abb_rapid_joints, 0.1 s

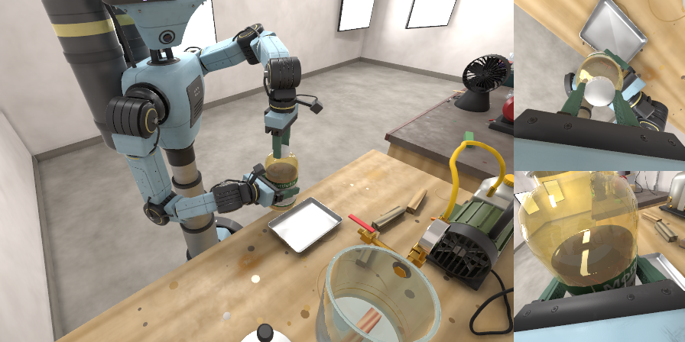R joints -6 -3 18 130 -118 78 -50, 407 -174 119, 68 69 -26, 71 -70 -1, 96. L joints 112 -20 -101 57 -63 86 -125, 398 -181 245, 0 0 -100, -34 -94 0, 48. Torso joints 359. Camera 422 -802 636, -12 79 -60, 99 13 -4
T_ROB_R: MoveAbsJ [-6.0,-2.7,17.9,130.1,-118.3,77.9,-49.7], vmax, fine, tool0;
T_ROB_R: g_MoveTo 95.5;
T_ROB_L: MoveAbsJ [111.7,-20.4,-101.0,57.2,-62.7,86.3,-125.3], vmax, fine, tool0;
T_ROB_L: g_MoveTo 47.9;
Set_torso [359.1];

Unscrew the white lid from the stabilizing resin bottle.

T_ROB_R: MoveAbsJ [-6.6,-3.5,17.8,131.1,-119.7,77.0,-49.3], vmax, fine, tool0;
T_ROB_R: g_MoveTo 85.6;
T_ROB_L: MoveAbsJ [113.2,-20.7,-103.1,57.2,-60.2,84.9,-99.1], vmax, fine, tool0;
T_ROB_L: g_MoveTo 38.3;
